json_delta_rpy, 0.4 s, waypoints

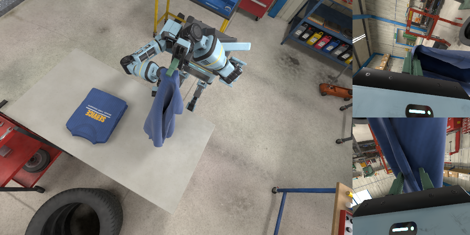R 592 -30 1161, 90 39 -19, -40 92 1, 40. L 614 -8 1525, 100 6 -5, -5 -1 -100, 3. Base. Camera 979 119 2043, -40 -5 -91, -45 88 15

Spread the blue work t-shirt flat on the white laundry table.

{"right": {"position": {"x": -0.2, "y": -0.1, "z": 0.1}}, "left": {"position": {"x": -0.2, "y": -0.1, "z": 0.3}, "rotation": {"roll": 0.1, "pitch": -0.1, "yaw": 0.0}, "grip": 0.00}, "base": {"forward": -0.1, "left": 0.0, "turn_left": 0.0}}
